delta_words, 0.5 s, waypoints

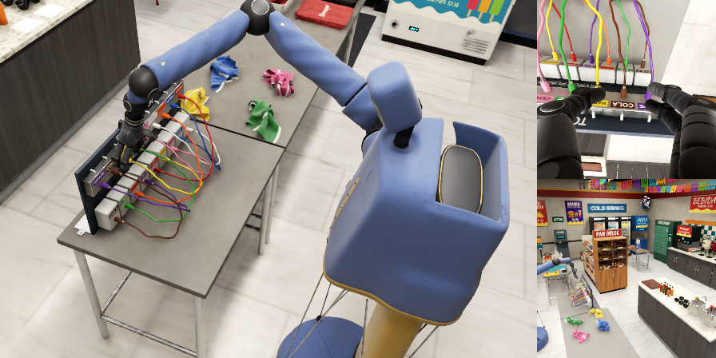R -390 1207 1274, -21 98 7, -32 0 -95, 65, tips 0 -45 173, 15 43 174, -15 42 174. Base. Camera 1547, 5 71 71, 100 -8 0

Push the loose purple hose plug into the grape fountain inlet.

R right 80 up 73 away 74 tipaway 3 cw 1 tipleft 9 open 5t500498503i500503502m500504502
